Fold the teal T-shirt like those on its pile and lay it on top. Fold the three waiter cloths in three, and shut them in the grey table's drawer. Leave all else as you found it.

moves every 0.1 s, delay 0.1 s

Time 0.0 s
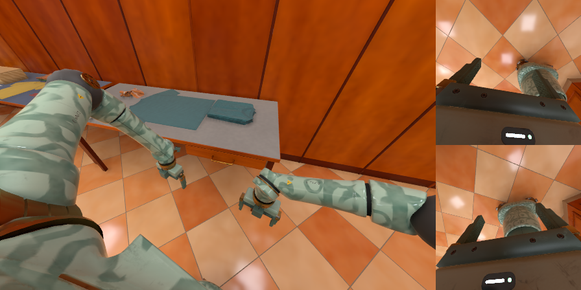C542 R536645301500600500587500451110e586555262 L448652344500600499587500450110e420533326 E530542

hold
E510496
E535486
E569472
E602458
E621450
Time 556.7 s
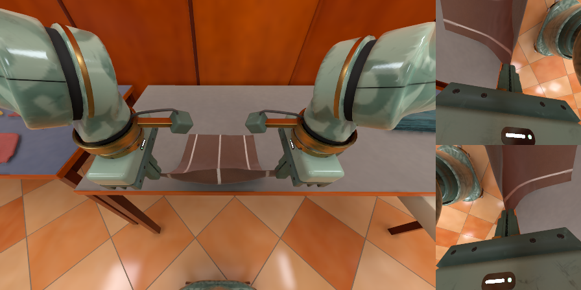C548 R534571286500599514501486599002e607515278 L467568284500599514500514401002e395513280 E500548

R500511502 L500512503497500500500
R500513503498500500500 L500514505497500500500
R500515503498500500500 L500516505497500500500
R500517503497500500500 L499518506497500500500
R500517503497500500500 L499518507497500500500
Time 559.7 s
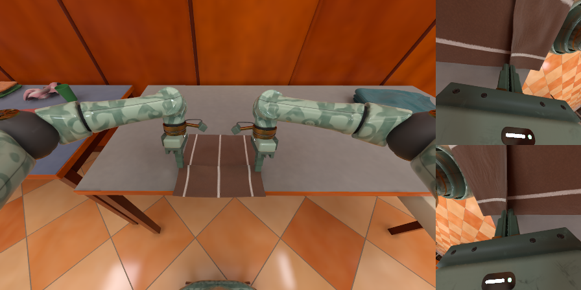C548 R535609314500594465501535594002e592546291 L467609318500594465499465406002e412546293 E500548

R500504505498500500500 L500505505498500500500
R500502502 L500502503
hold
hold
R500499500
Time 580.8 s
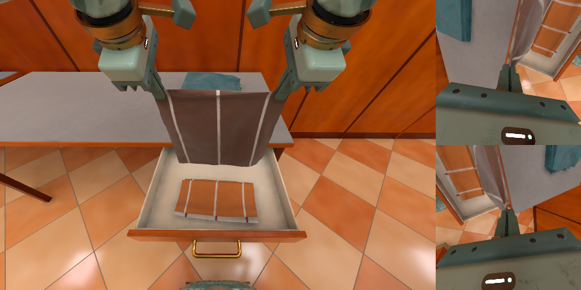C548 R533540317500591542501458591003e602507279 L468540318500591542499542409003e400508281 E500548

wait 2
R500503500 L500503500
R500507500 L500507501
R499511501499500500500 L499511503499500500500
R499513502 L499513503
R499515502499500500500 L499515503499500500500
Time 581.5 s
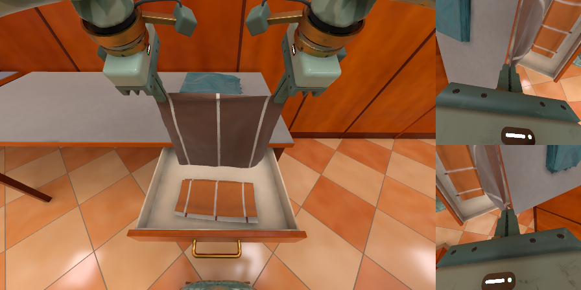C548 R533544318500591542501458591003e602510280 L468544319500591542499542409003e399511282 E500548

R500516502499500500500 L499516503499500500500
R499517502499500500500 L499517504499500500500
R499518502499500500500 L498518505498500500500
R499518502499500500500 L498519505
R499518503499500500500 L499518504
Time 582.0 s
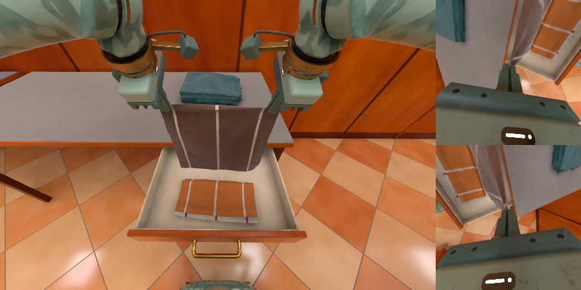C548 R533553319500592540501460592003e602515282 L468553321501592540499540408003e399518284 E500548

R499518502499500500500 L499518504499499500500
R499517502499500500500 L498517504
R499515502499500500500 L498515504499500500500
R499513502 L499514503
R500512501499500500500 L499511502499500500500
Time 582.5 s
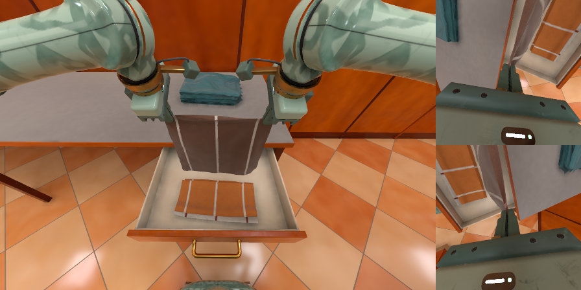C548 R532562321500592538501462592003e602521284 L467562324500592538499538408003e398524285 E500548

R500510500 L499509501
R500509499499500500500 L499508501499500500500
R500508498499500500500 L500509500498500500500
R500508497498500500500 L500509499498500500500
R501509496497500500500 L500509497498500500500
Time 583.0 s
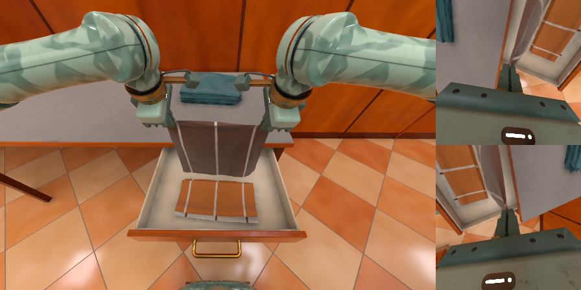C548 R532567321500593537501463593003e602524284 L467567325501593536499536407003e398527286 E500548

R500509495497500500500 L499509495497500500500
R500508494496500500500 L500509494496500500500
R500508492495500500500 L500508492495500501500
R501508490495500500500 L500507489495500501500
R501508487495500500500 L500508487494500500500
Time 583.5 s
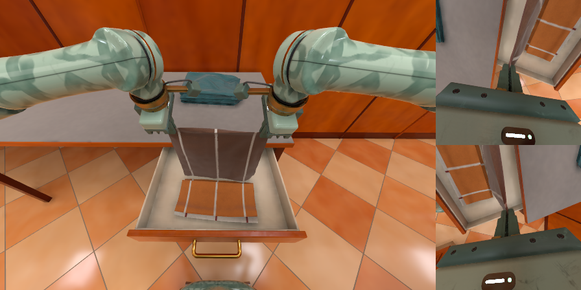C548 R532572318500595530501470595003e603526284 L467572322500595530499530405003e398528286 E500548

R500509486494500500500 L499509486494500500500
R500510486494500500500 L499510486493500500500
R500510486493500500500 L500510487493500500500e500507501
R500510486493500500500 L500510486493500500500
R500511486493500499500 L500511485493500500500
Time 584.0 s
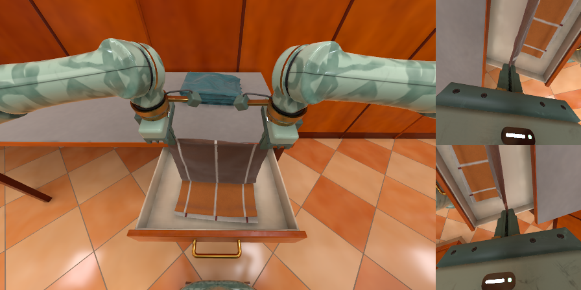C548 R532577311500598519501481598003e603527285 L467577315500598519499519402003e397531286 E500548

R500511485493500499500 L500512485493500500500
R500512485493500500500 L500512485492500500500
R500513485493500500500 L500513485492500500500
R500513485493500500500e500511501 L500513485493500500500
R500514485493500500500 L499514484494500500500
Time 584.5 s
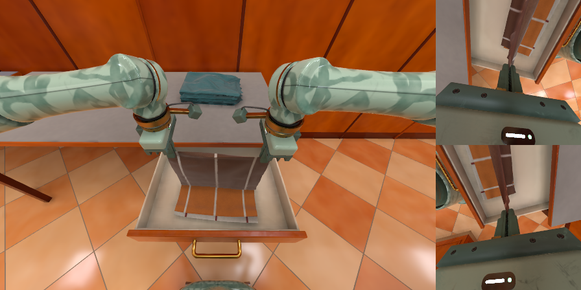C548 R532583304500600507501493600003e603530285 L467583307500600507499507400003e397533286 E500548

R500515485493500500500 L499515484494500500500
R500516485494500500500 L500516485493500500500
R500516485494500500500 L500516486493500500500
R501515485494500500500 L500516485494500500500
R501515485494500500500 L500515485494500501500
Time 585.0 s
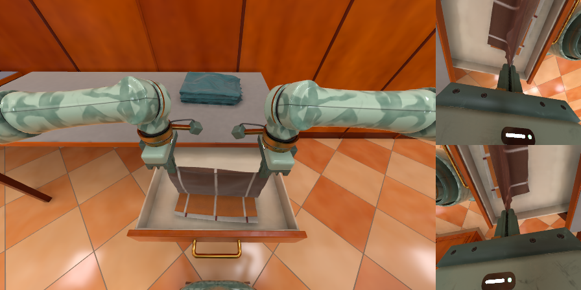C548 R532592296500600496501504600003e603536285 L467592300500600495499495400003e396538286 E500548

R500514485494500500500 L500514485494500501500
R500513485494500500500 L500513485494500500500
R500511485494500500500 L499511484494500500500
R500510484494500500500 L499510484494500500500
R500508484495500500500 L500508485495500500500
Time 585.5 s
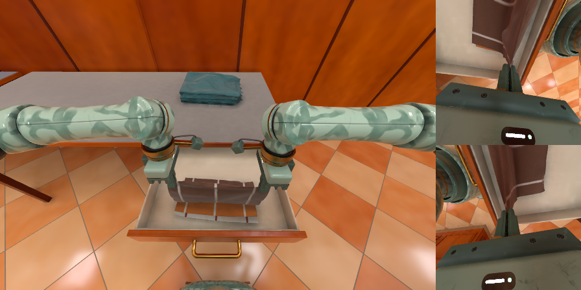C548 R532599288500599485501515599003e603541285 L467599292500599485499485401003e396542285 E500548

R500506484496500500500 L500507485496500500500
R500505485496500500500 L500505484496500500500
R500505485496500500500 L500505484496500500500
R500505485497500500500 L500504485496500500500
R500504485497500500500 L500504486496500500500
